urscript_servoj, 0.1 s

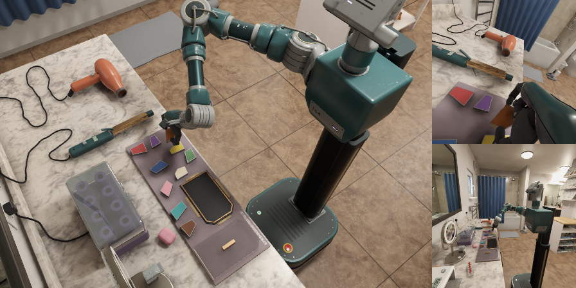R joints 99 60 -121 121 -125 99 -13, 460 -318 56, 29 -4 -96, -11 -99 0, 27, tips 16 18 108, 16 77 108, 6 44 63, -10 42 56, -22 42 51. Torso joints 721. Base. Camera 743 355 1047, -33 -46 -82, -82 57 1
servoj([1.7277, 1.0539, -2.1058, 2.1203, -2.1826, 1.7331, -0.2330])
rq_move(183)
set_thumb([0.016, 0.018, 0.108])
set_index([0.016, 0.077, 0.108])
set_middle([0.006, 0.044, 0.063])
set_ring([-0.010, 0.042, 0.056])
set_little([-0.022, 0.042, 0.051])
set_torso([0.721])
set_base([0.000, 0.000, 0.0000])

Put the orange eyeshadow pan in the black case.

servoj([1.6696, 0.8255, -2.0188, 1.9986, -1.9263, 1.8617, 0.0878])
rq_move(223)
set_thumb([0.017, 0.032, 0.103])
set_index([0.018, 0.062, 0.103])
set_middle([0.006, 0.045, 0.063])
set_ring([-0.011, 0.043, 0.055])
set_base([0.000, 0.000, 0.0003])
